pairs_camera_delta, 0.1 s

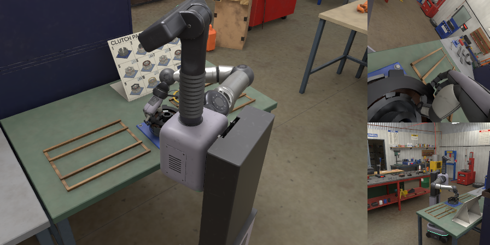R -125 0 1375, -1 75 66, -72 45 -53, 11, tips 17 25 91, 14 59 91, 5 38 53, -8 36 47. Base. Camera 928, 2 -78 -62

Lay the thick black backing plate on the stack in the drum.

position x=+0 y=+5 z=+4 rotation rx=+0.6 ry=-0.1 rz=-0.5 grip=-11 thumb thumb_x=+0 thumb_y=+24 thumb_z=-23 index index_x=+5 index_y=-25 index_z=-13 middle middle_x=+0 middle_y=+0 middle_z=+0 ring ring_x=+0 ring_y=-1 ring_z=+0
